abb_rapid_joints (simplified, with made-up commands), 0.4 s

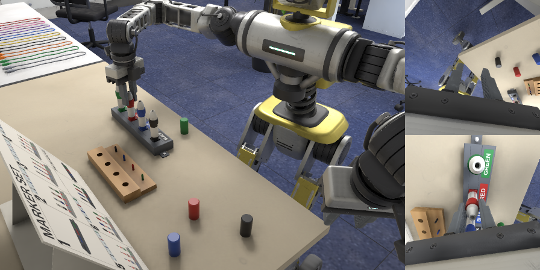R joints 44 90 -40 123 -88 93 -64, 324 -380 102, 0 0 -100, -99 -12 0, 25. L joints 111 51 -104 71 -59 109 58, 453 322 210, -31 -22 -92, 58 -82 0, 35. Torso joints 343. Base. Camera 854 387 601, -62 -54 -57, -66 75 1
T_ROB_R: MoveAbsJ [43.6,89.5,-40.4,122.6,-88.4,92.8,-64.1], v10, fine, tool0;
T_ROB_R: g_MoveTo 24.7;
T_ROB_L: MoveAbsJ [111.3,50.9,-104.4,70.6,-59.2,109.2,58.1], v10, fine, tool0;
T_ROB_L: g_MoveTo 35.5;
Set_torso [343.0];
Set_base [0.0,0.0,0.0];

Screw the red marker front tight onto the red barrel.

T_ROB_R: MoveAbsJ [42.6,89.5,-39.6,122.5,-88.5,92.9,-12.4], v10, fine, tool0;
T_ROB_R: g_MoveTo 19.3;
Set_base [0.1,-0.1,0.0];
